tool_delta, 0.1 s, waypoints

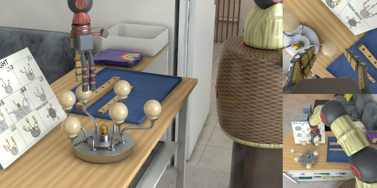R -197 554 1534, 0 100 0, -43 0 90, 89. Base. Camera 1602, 0 36 93, 100 0 0

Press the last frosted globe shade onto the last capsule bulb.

R497499473500500500501 B501500500
